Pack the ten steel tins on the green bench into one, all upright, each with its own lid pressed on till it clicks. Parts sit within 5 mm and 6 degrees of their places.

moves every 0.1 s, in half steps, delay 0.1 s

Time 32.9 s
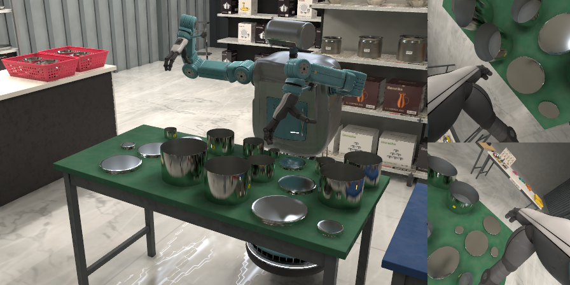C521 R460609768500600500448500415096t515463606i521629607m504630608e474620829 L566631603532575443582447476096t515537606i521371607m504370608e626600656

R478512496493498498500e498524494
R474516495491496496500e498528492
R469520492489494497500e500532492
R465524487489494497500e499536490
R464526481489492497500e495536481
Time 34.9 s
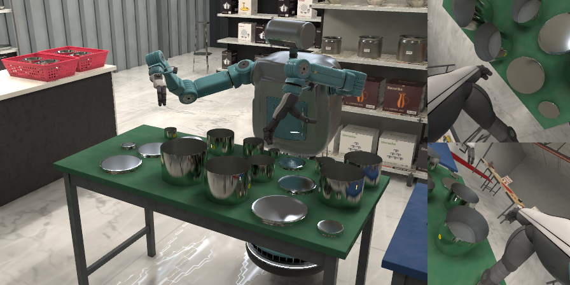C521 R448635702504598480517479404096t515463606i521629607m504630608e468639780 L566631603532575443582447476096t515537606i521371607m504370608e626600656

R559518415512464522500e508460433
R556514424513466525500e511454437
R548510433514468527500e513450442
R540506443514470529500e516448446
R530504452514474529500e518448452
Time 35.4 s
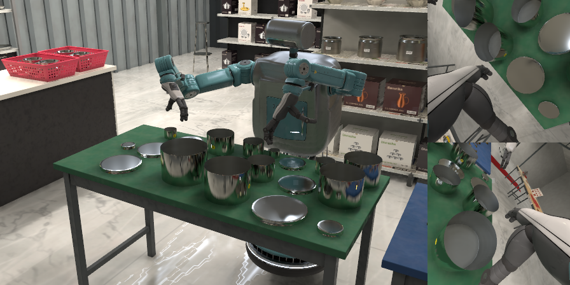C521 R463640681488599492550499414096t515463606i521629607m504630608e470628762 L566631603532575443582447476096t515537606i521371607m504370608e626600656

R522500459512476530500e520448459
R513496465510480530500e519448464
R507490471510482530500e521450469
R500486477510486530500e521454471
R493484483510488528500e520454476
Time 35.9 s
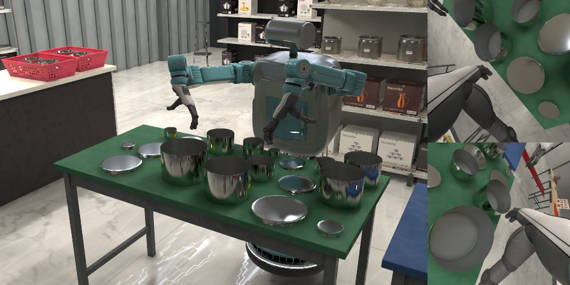C521 R467639670462593499564525427096t515463606i521629607m504630608e475614751 L566631603532575443582447476096t515537606i521371607m504370608e626600656

R490482488509490526500e519458480
R489480491506492523500e516462489
R488480493506494521500e514468492
R486482496505496519500e513476488
R489484497504498515500e512476490
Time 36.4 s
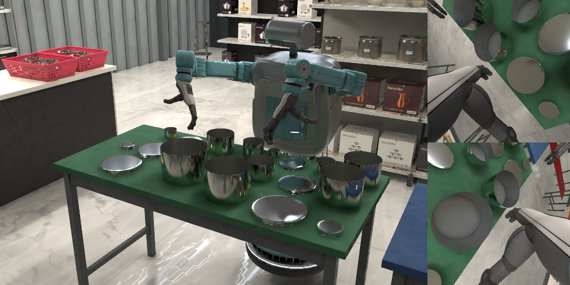C521 R463634667442581501562545436096t515463606i521629607m504630608e480603746 L566631603532575443582447476096t515537606i521371607m504370608e626600656

R491486498503498512500
R496490499502498508500
R498496499
hold
hold
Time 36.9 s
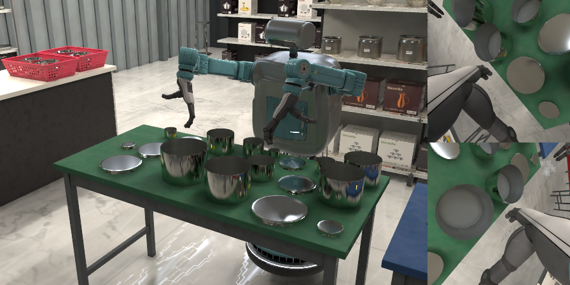C521 R461631666434575503558553438096t515463606i521629607m504630608e482600745 L566631603532575443582447476096t515537606i521371607m504370608e626600656

hold
R518522489 L482522511
R537546477 L463544523
R550562470 L448562531
R555564466 L443566534
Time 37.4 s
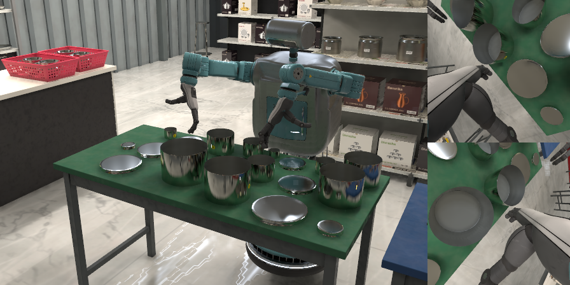C521 R466637663434575503558553438096t515463606i521629607m504630608e483602743 L561637606532575443582447477096t515537606i521371607m504370608e625602656

R559566467 L441566535
R559566467e521524471 L443566534
R550560470e522520475 L450560530
R541548474 L459548526
R525528487 L477526515
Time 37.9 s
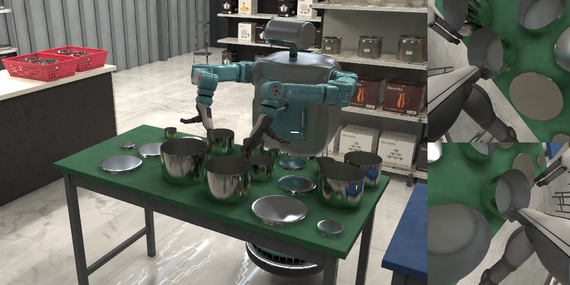C521 R480654655434575503558553438096t515463606i521629607m504630608e488609736 L546654614533575443581447477096t515537606i521371607m504370608e616610658

R509510495
L500500500
L500500500
R500502500 L500502500
R502508501 L504508501
R506516500 L508516500
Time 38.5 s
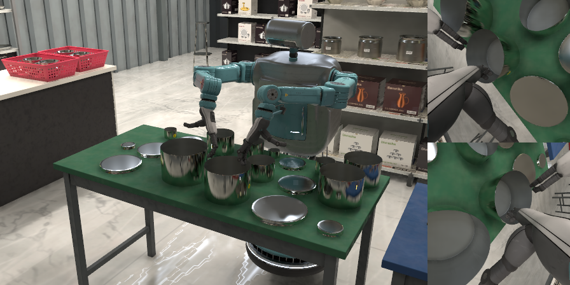C521 R482656654434575503558553438096t515463606i521629607m504630608e490611735 L544656616532575443582447476096t515537606i521371607m504370608e613612658

R504520501 L506520498498500501500
R502524499 L502524499
R500544500 L500544500e503516497
R500562500 L500562500e506524498
R495546504 L505546496
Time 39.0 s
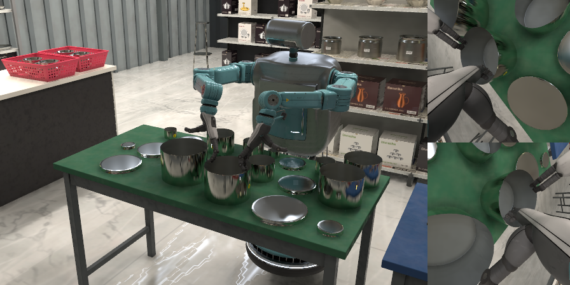C521 R483663654434575503558553438096t515463606i521629607m504630608e489614735 L545663616532575442582447477096t515537606i521371607m504370608e615615657

R491516505 L509518495
R490500507 L512500492
R490500507 L512498492
R488500508 L512500492
R486494508m500499501 L512494492500500500500m500501501
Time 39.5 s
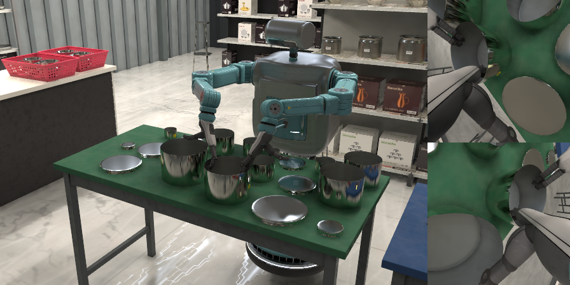C521 R482669655434575502558553438096t515463606i521630607m504631607e487617736 L547669614532575442582447477096t515537606i521370606m504368607e617617656

R487468506 L510468491i500502502m500503502
R488434501m500496503 L506434490m500504503
R487406499i500496504m500494504 L504406491i500505504m500506504
R487392497i500495504m500493504 L501392489m500507504
R486386496i500494504m500492504e526438489 L501386487i499506505m500508505
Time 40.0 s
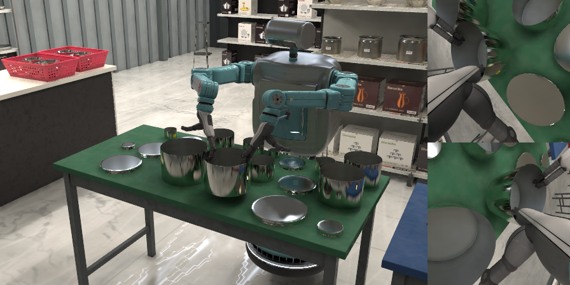C521 R480657655435576502559552438096t515463606i521633604m504635606e487612737 L548657613531576442582448476096t515537606i521367604m504365606e618612657

R487388497i500493504m500492504e533436483 L501388487i499507505
R485396500m500492505e536442486 L503396489i499507505m499509505
R485414500i499493505m499491505 L503412489
R488448501 L506448490i500507505m499509504
Ri499493505m499490505 Li500508505m500510504
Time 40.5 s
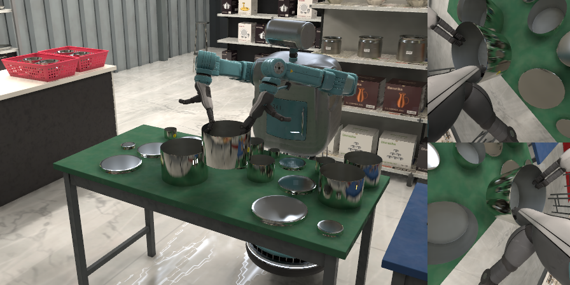C521 R479630653435576501560552439096t515463606i522632605m505633607e496598733 L546630612530576443582448475096t515537606i521368606m504367607e609599663

Ri500493505 Lm500510504
R489498505i500492505m500490505 L509498493
Li500507505m500510505
Ri500492505m500489505 L510498493 B498496496
B493485485
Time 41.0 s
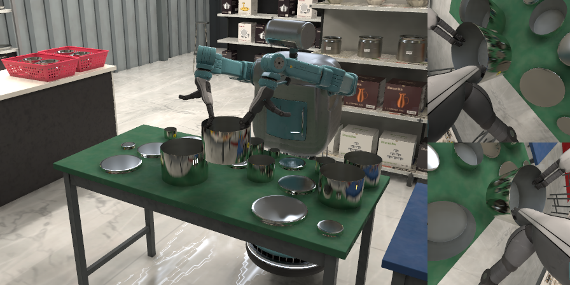C521 R479628653435576501560552439096t515463606i521631606m504632607e497597732 L546628612530576443582448475096t515537606i521370607m504369607e608598663

Ri500492505 B487470471
Rm500489505 L504496501497498497500i500507505 B483459459
B481454454
L510500491m499510505 B481456457
Ri499492505m499489505 Li499508504 B485466466
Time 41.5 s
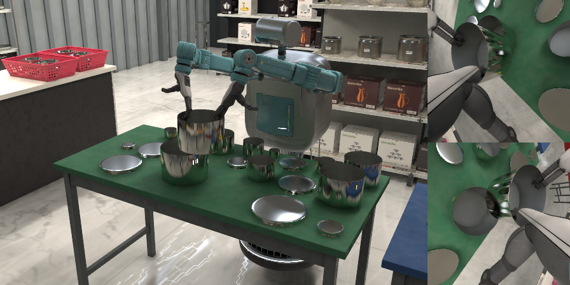C521 R455628683436576508552551432096t515463606i521630607m504631607e483597759 L516628635523576439578449465096t515537606i521369607m504369608e585598678

L513500488m499511505 B492480480
hold
Ri500492505m500489505 Lm500511505
Li500508505
hold
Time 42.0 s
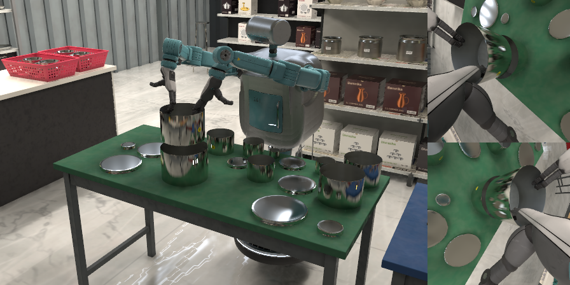C521 R443628702437576513548551429096t515463606i521630607m504631608e475597777 L501628649519576438576449460096t515537606i521370607m504369608e572598689

R485500513502504501500
Li501508505
Rm500488505
Lm500511505
hold
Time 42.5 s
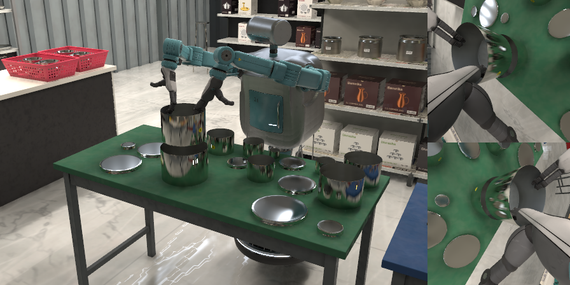C521 R443628701437577513548551429096t515463606i521630607m504631608e476597776 L501628649519576438576449460096t515537606i521370607m504369608e572598688

Li500507505
R500502500500500500500 L502502499500500500500
R496514501501502502500 L504514493499498498500
R488532503504506505500 L511532480497496497500
R485556504i500496503m499493504 L513556478496496495500
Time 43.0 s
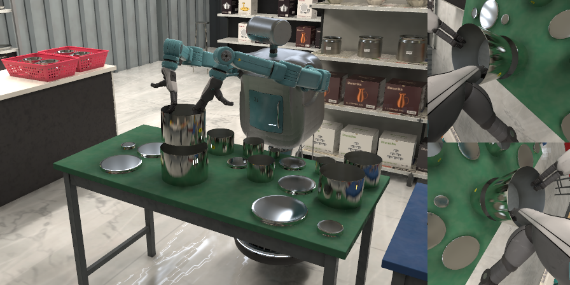C521 R444629701437577512549551429096t515463606i521627609m504627609e475597776 L501629650518577438576449459096t515537606i521373609m504372609e572598688

R487574506i500496503 L511574480i500505503m500508504
R488586508m499492504 L509584487m500509504
R488588508i500495503 L509588489i500505503
R490588507e483538513 L510590491
R490588507 L509588489
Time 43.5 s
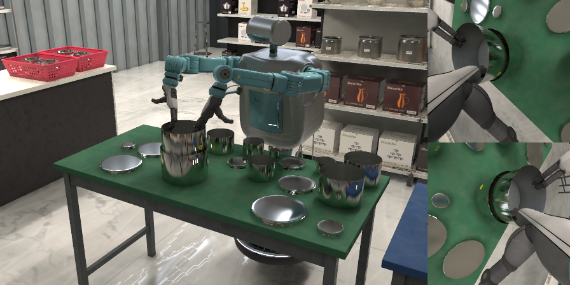C521 R444647700437576513547552429096t515463606i521629608m504630608e471607778 L501647648519576438575448460096t515537606i521371608m504370609e575608684

R490580507 L508578492m499509504e508532492
R490568507 L508568492i500505503
R491542507 L508542492m499508503
Li499504502
L508502492
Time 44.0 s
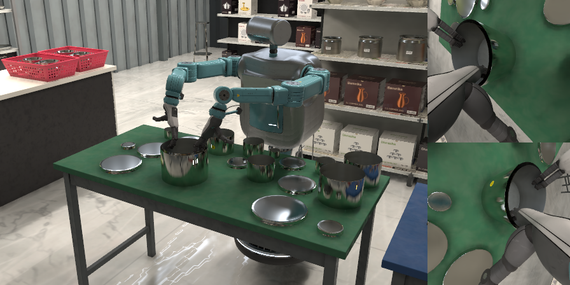C521 R444665700437576514547552429096t515463606i521629608m504630609e469616779 L501665648520576438575448460096t515537606i521371608m504370609e577617682

Ri500496502
Rm500492503 Li500504502
R490500507
hold
R490506507 L508506492m500508504
R490514507 L506514492
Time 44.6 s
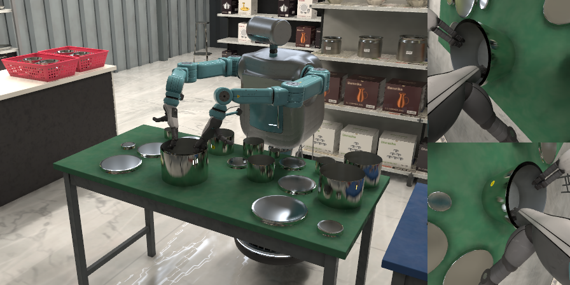C521 R444666700437576514547552429096t515463606i521629607m504630608e469616779 L501666648520576438575448460096t515537606i521371607m504370608e577617682

R495514504 L503512497i501503503
R501504498i499497503 L497504503m500507504
R509498493i499497502 L492498508
R513496488m499494503 L489496511
R512492490i500501499m499497502 L488492510500498500500i500499499m500503501
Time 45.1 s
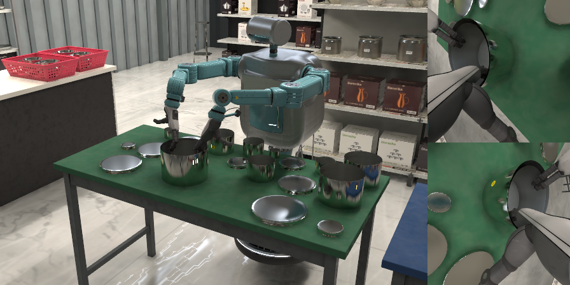C521 R445668700436576514546553429096t515463606i521627609m504626610e469617778 L500668650520575438575447461096t515537606i521373609m504373610e575618683

R507486494i501503498m499501500 L493488506i500497498m500499499
R501472498i501503498m500506497 L499472502m500495497
R500452500m501507497 L500452500m500494497
R499436502i500501499 L501434498
R495430505 L503430497
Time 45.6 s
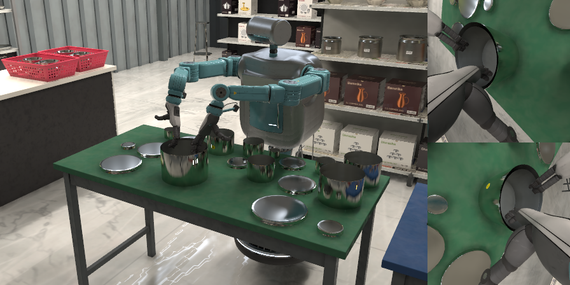C521 R446661698436575515546553429096t515463606i521629607m504628609e471614776 L499661651521575438576447462096t515537606i522371608m504372609e574615684

R495448504 L505448496
R498476501 L504478499
R500496500
hold
hold
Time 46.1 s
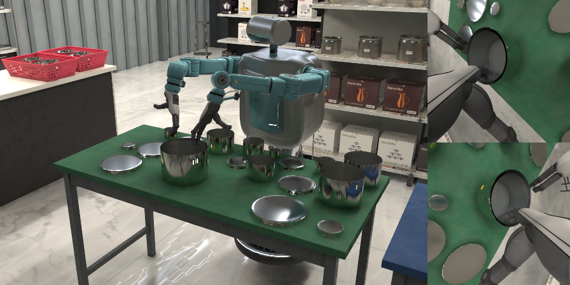C521 R445651699436575515546553429096t515463606i521629607m504630609e472609776 L499651650521576438576447461096t515537606i522371608m504370608e574610684

B499503505
B498511516
B496521530
B493530544
B490537555
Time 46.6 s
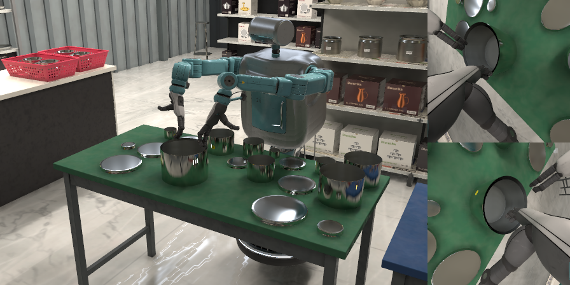C521 R454651690436576512549553431096t515463606i521629607m504630609e477609769 L510651644524575439577447465096t515537606i522371608m504370608e583610682

B489542563
B488546569
B487548572
B487548571
B488545568
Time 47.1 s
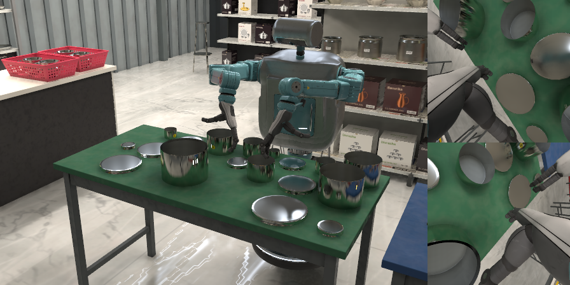C521 R501651655435576498563553443096t515463606i521629607m504630609e511609733 L566651622536575445583447483096t515537606i522371608m504370608e635610674

B489540561
B491534552
L496498501 B493527541
B496518528
B498508513
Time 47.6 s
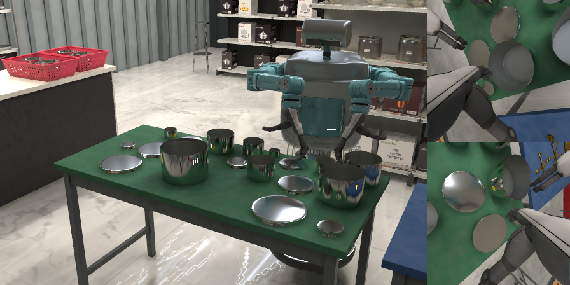C521 R563651629437575482575553460096t515463606i521629607m504630609e548609709 L634651613548576456585448503096t515537606i522371608m504370608e681610679

hold
hold
L500500500
hold
hold
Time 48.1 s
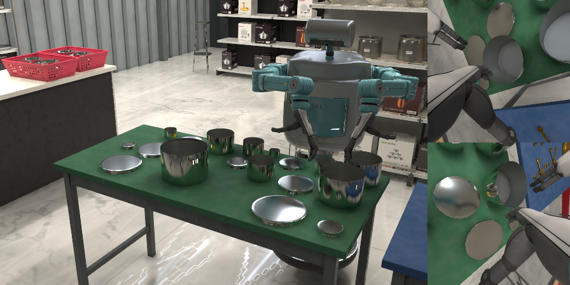C521 R568651627437575480576553462096t515463606i521629607m504630609e551609708 L639651613550575457585447505096t515537606i522371608m504370608e685610680

hold
R529514508 L522514511
R559530517 L543530521
R570536520 L553536527i500500499
R561530518 L544532525500498500500
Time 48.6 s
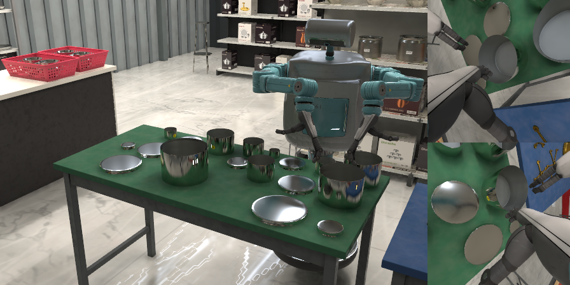C521 R574654629437575480576553462096t515463606i521629607m504630609e552611707 L643654615550575457585447506096t515537606i522371608m504370608e693612680

R537520513 L525520516
hold
hold
hold
hold
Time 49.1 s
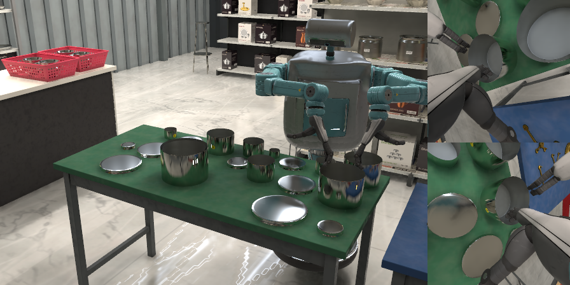C521 R582658632437575480576553462096t515463606i521629607m504630609e554613706 L650658618550575457585447506096t515537606i522371607m504370608e701615680

R500516500500498500500 L501516498
R499536498 L501536498
R499558498 L502558499
R500566500 L502566499
R494546502 L506546498500502500500
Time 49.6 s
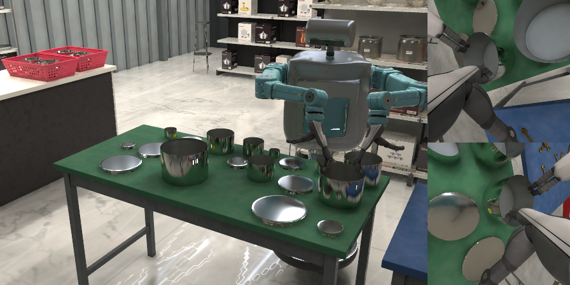C521 R582665631437575480576553462096t515463606i521629607m504630609e554616706 L650665618550575458585447506096t515537606i522371607m504370608e702618680

R488516501 L510518497
R487500504 L514500498
R487500504e485492506 L514498498
R486500502 L513500496
R484496502 L513496496
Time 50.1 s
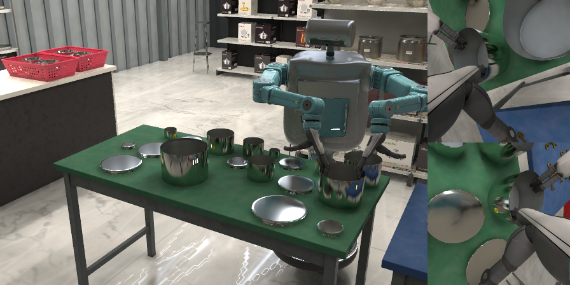C521 R580671632438576479576553462096t515463606i521630606m504632608e551619707 L652671618550575457585447505096t515537606i522370606m504368608e704621680

R484476502i500498502m500497501 L510474497i499502502
R482448501m500495502 L503448497i499503503m500504502e498468499
R475424499i500495504m499494503 L491424498i499504504m500506503
R465412499m499493503 L481412497i499505505
R454410498i500494505m499492504 L470410496i499506505m500507504
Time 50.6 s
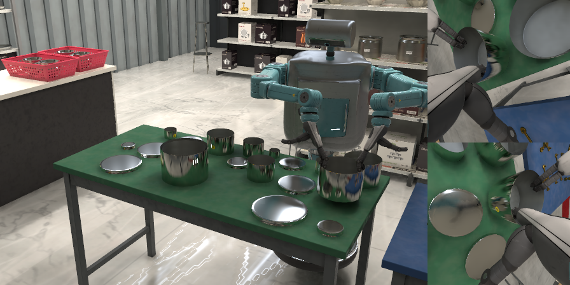C521 R578662632438576479577552463096t515463606i521633604m504634606e549614708 L651662617549576457585448505096t515537606i521367604m504366606e703616680

R446410498i500494505 L465412495i499507505m500507504
R444412499i500493505m500492504 L463412496m500508504
R444414499m500491504 L463414496i499507504
R446424498i500492505e499456511 L467424495i500508504m500509504
R454438498m500491505 L476438496i500508505
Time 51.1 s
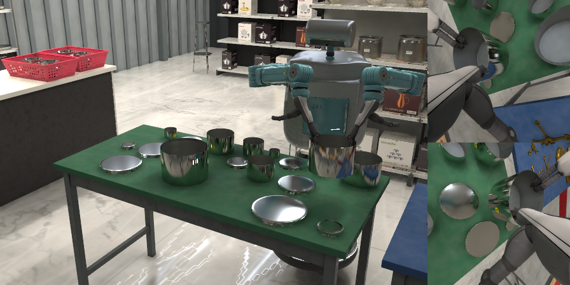C521 R567639632439576479577552463096t515463606i521632606m504633606e547604710 L640639617548576457585448504096t515537606i521368606m504367607e689605681

R467462501i500492505 L491462496m501509505
R482486501m500491505
Ri500492505m499490505 Li499508505m500509505
Li499508505
Lm500510505
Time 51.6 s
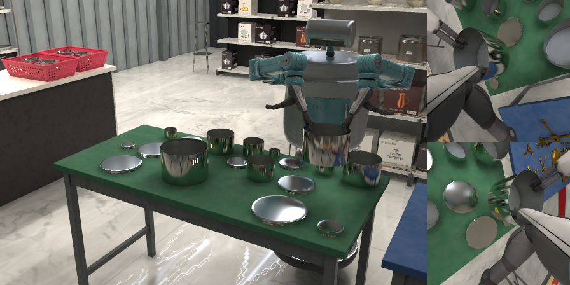C521 R563630631439576479577552463096t515463606i521631606m504632607e548599711 L635630617548576457585448504096t515537606i521369606m504368607e681600683

Ri500492505 Li499508505 B500499499
Rm500490505 B500494496
Li500509506m500510505 B500484489
Ri500492506m500489506 B500472481
Ri500491506 Lm500510505 B500460474
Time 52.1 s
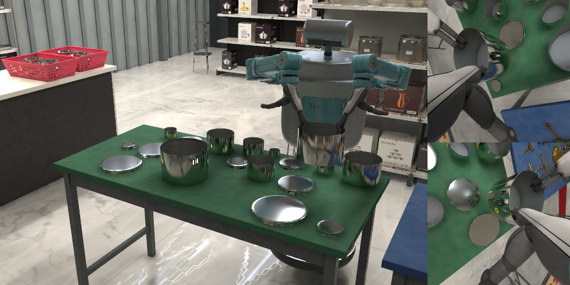C521 R556630634438576480576552462096t515463606i521630606m504631607e544599713 L628630618547576456586449502096t515537606i521370607m504369608e676600682

Lm500510505 B499451468
R482500503m499489505 B499444463
B499440460
Lm500510505 B499437458
B498436457
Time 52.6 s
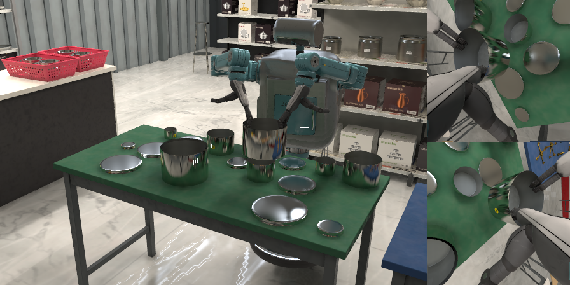C521 R506630654436576488571552452096t515463606i521630607m504631608e509599732 L575630628541576450585449490096t515537606i521370607m504369608e636600685

Lm500511505 B498437457
B498440460
Rm500489505 B499446464
R488500503501504504500 Li499509505 B499454469
L516500489 B500463475
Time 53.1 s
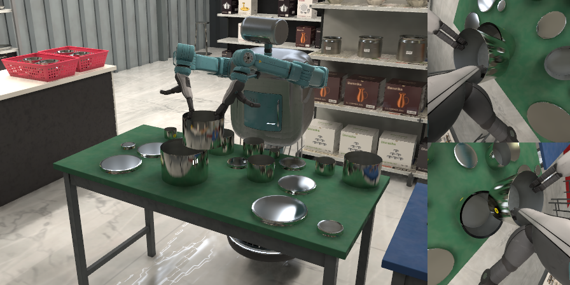C521 R455630684436577498563551441096t515463606i521630607m504631608e469599761 L520630648533576444583448478096t515537606i521370607m504369608e587600696

Rm499488504 B500474482
B500485490
hold
R491500505i499492504 Li500508505
hold
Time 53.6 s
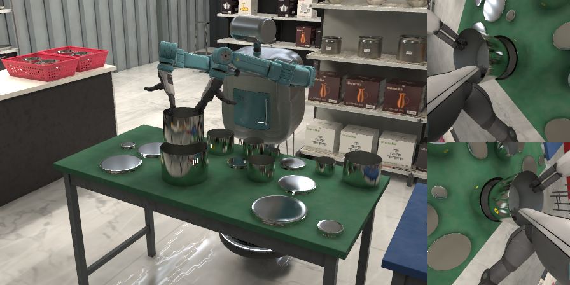C521 R441630695436577501560551438096t515463606i521629607m504630608e455599774 L504630656530576443582448474096t515537606i521371607m504370608e569600702

Lm501510504
Ri500493504
Rm500490505
hold
hold
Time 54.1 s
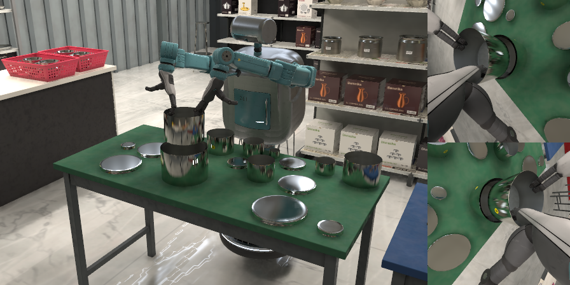C521 R442630694436576501560551439096t515463606i521629607m504630608e455599774 L504630656530576443582449474096t515537606i521371607m504370608e570600701

R500500500500500500500 L500500500500500500500m500510504
R496508501i501493505 L501508498
R485532504501504504500i501495504 L506532492497496497500
R475560507504508505500m500494503 L509560487496492495500i500504503m500506503
R476586504i500497502 L508586485i500504503m500506503
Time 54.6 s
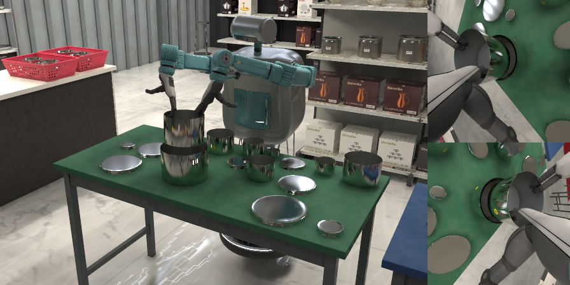C521 R442634694436576500560551439096t515463606i521628608m504629609e454600774 L503634656529576443582449474096t515537606i521373608m504372609e570601701

R483602505m500492504 L509602487i499504503m500507503
R487608506m500492504e478550512 L510608491m500507503
R489604505e484546511 L509604493
R491594505i500495503m500492503e491544505 L509596493i500506503m500508504
R491576505e495536504 L509576493
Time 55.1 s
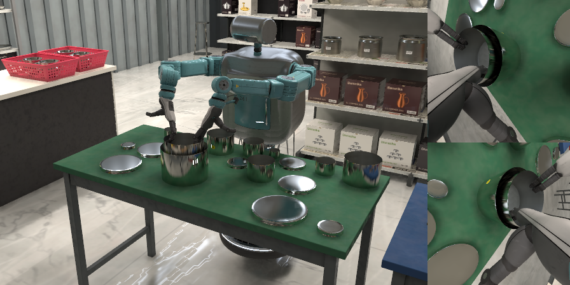C521 R441660694435576502559552438096t515463606i521629607m504630609e450613776 L503660656531576443582448475096t515537606i521370608m504370608e573615697

R491542505m499492503 L509540493
R489512505 L509512493
R489500505i500496502 Li499504503
hold
L509502493
